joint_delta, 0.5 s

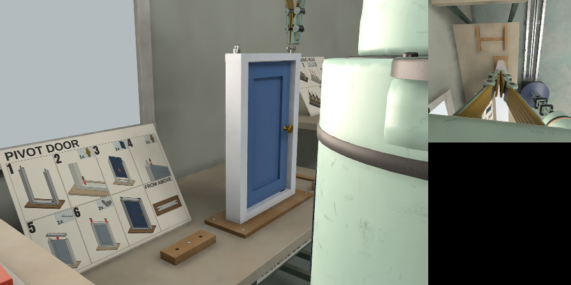R joints 50 39 90 0 51 48, 566 -647 508, 1 0 -100, -99 16 -1, 1. Torso joints 222. Base. Camera -28 397 455, 64 -73 -23, -75 -66 -1

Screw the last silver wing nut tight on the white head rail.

R494486528500487506533 B500500500
